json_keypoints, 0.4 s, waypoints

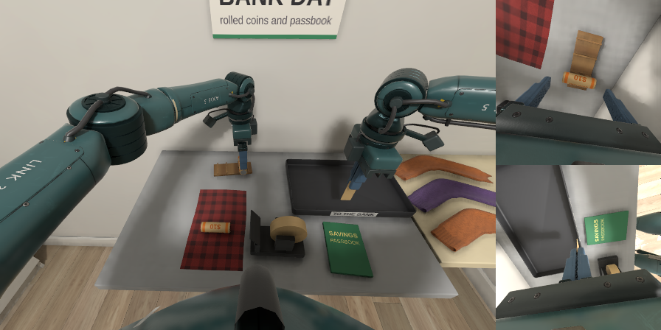R 433 -223 917, 0 -1 -100, -100 0 0, 1. L 603 41 848, -2 -2 -100, 99 15 -2, 100. Base. Camera 112 3 1268, 72 3 -69, 4 -100 0
{"right": {"points": [433.0, -222.5, 1036.8, 443.3, -223.1, 916.8, 421.9, -223.1, 916.9]}, "left": {"points": [605.7, 42.7, 967.8, 662.5, 49.8, 846.6, 544.1, 31.9, 849.2]}, "base": [0.0, 0.0, 0.000]}

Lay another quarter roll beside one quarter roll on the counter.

{"right": {"points": [432.8, -222.7, 1036.9, 442.4, -223.3, 916.9, 422.4, -223.3, 916.9]}, "left": {"points": [606.2, 42.7, 920.8, 663.4, 50.1, 799.7, 545.1, 31.4, 802.0]}, "base": [0.0, -0.2, 0.000]}
